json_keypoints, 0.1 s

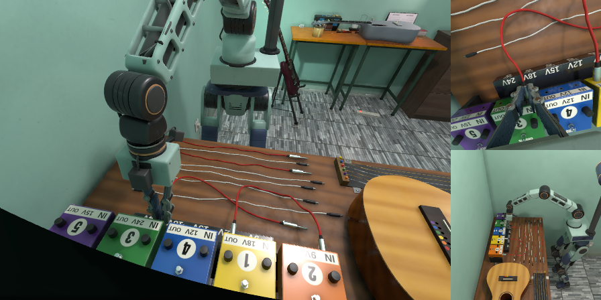R 671 -137 107, 13 -2 -99, 9 100 -1, 12. Base. Camera 908 25 545, -72 -6 -69, -9 100 1
{"arm": {"points": [655.3, -134.4, 226.3, 670.0, -152.8, 107.5, 672.9, -120.6, 107.3]}, "base": [0.0, 0.0, 0.000]}

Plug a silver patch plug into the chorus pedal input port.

{"arm": {"points": [651.0, -133.9, 226.1, 666.7, -157.6, 107.6, 670.6, -115.2, 107.2]}}
